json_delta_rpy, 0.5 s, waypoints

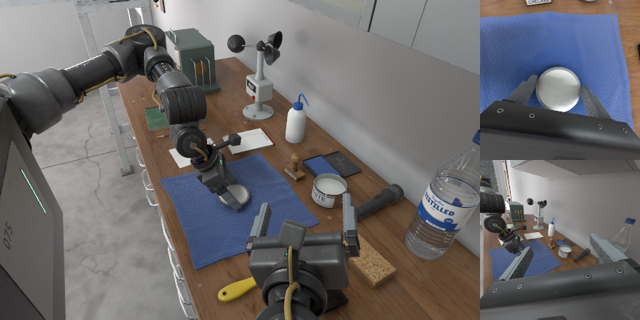R 498 -128 278, 62 78 -7, 74 -56 37, 110. L 517 178 32, 47 -16 -87, -32 -95 0, 85. Camera 280 -379 622, 32 71 -62, 91 -42 0

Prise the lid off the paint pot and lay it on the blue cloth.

{"right": {"position": {"x": -0.5, "y": -0.3, "z": 0.2}}, "left": {"position": {"x": -0.8, "y": -0.2, "z": -11.2}, "grip": 0.74}}
